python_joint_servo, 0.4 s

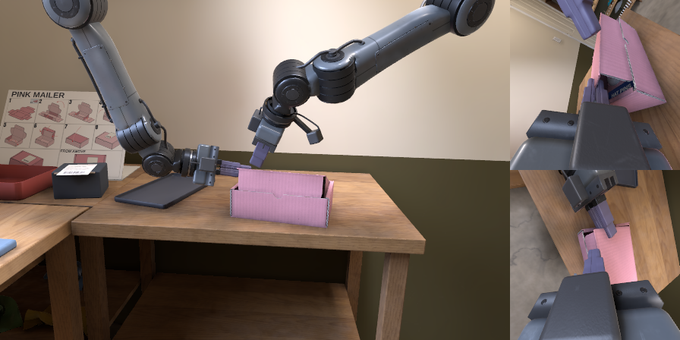R joints 38 11 -130 98 27 -61 15, 184 92 948, 41 41 -82, 90 -3 44, 0. L joints 1 38 -73 62 13 52 -50, 248 140 902, 40 -90 -16, -32 3 -95, 5. Torso joints 705. Base. Camera -635 -127 1130, 94 26 -24, 27 -96 2
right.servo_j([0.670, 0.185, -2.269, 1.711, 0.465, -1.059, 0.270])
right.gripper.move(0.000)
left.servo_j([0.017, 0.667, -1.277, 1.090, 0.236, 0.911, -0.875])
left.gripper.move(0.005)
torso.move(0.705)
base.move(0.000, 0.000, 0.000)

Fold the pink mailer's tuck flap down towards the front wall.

right.servo_j([0.582, 0.293, -1.957, 1.703, 0.067, -1.015, 0.349])
left.servo_j([0.018, 0.669, -1.279, 1.090, 0.232, 0.908, -0.873])
left.gripper.move(0.000)
